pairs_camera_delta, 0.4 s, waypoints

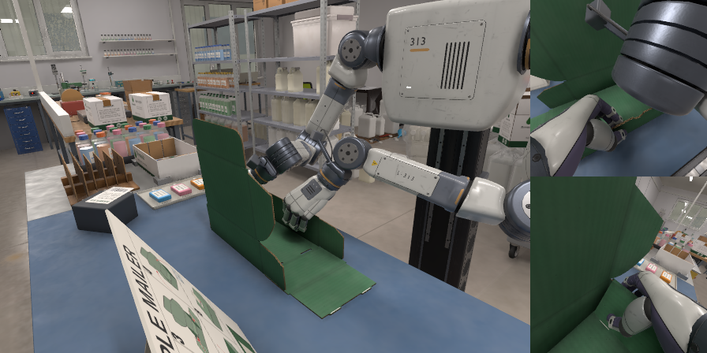R -106 97 863, -30 94 16, -83 -34 45, 35, tips 17 25 124, 21 76 125, 4 73 125, -12 71 122, -27 73 110. L 75 101 811, -7 64 76, 87 -34 37, 0, tips 17 -40 124, 21 -53 125, 4 -52 123, -12 -52 120, -27 -52 108. Base. Camera 428, -5 -94 -35

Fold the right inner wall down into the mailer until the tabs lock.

R: position x=+1 y=+3 z=+16 rotation rx=+5.8 ry=+5.0 rz=+2.1 grip=-30 thumb thumb_x=+1 thumb_y=+32 thumb_z=-11 index index_x=-1 index_y=-19 index_z=-4 middle middle_x=+0 middle_y=-11 middle_z=-3 ring ring_x=+0 ring_y=-3 ring_z=+0 little little_x=+0 little_y=-3 little_z=+0 | L: position x=+0 y=+8 z=+2 rotation rx=-0.3 ry=+0.2 rz=-0.9 thumb thumb_x=+2 thumb_y=-28 thumb_z=-13 index index_x=-1 index_y=+13 index_z=-6 middle middle_x=+0 middle_y=+5 middle_z=-2 ring ring_x=+0 ring_y=+1 ring_z=+0 little little_x=+0 little_y=+0 little_z=+0 | base forward=+0 left=+0 turn_left=+0.0
